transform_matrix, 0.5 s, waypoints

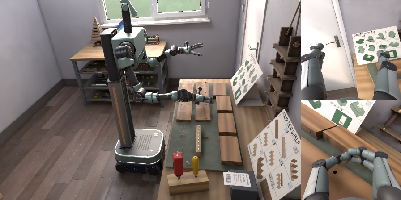R 677 -218 872, 88 31 -36, 45 -79 40, 0, tips 0 -8 130, 12 2 128, -12 7 131. L 588 269 1088, 100 -3 1, -2 -97 -24, 126, tips 0 75 145, 12 -74 147, -12 -74 147. Base. Camera 606 -1720 1784, -22 83 -51, 98 19 -10
right matrix: 0.162 0.453 0.877 0.677 0.520 -0.794 0.314 -0.218 0.839 0.405 -0.364 0.872; gripper: 0.000; thumb: 0.000 -0.008 0.130; index: 0.012 0.002 0.128; middle: -0.012 0.007 0.131
left matrix: -0.019 -0.022 1.000 0.588 -0.239 -0.971 -0.026 0.269 0.971 -0.239 0.013 1.088; gripper: 0.126; thumb: 0.000 0.075 0.145; index: 0.012 -0.074 0.147; middle: -0.012 -0.074 0.147
base: 0.000 0.000 0.000

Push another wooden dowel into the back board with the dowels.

right matrix: 0.151 0.430 0.890 0.661 0.491 -0.814 0.310 -0.216 0.858 0.390 -0.334 0.873; thumb: 0.000 -0.003 0.127; index: 0.012 0.001 0.128; middle: -0.012 -0.001 0.126
left matrix: -0.020 -0.022 1.000 0.588 -0.239 -0.971 -0.026 0.269 0.971 -0.240 0.014 1.088
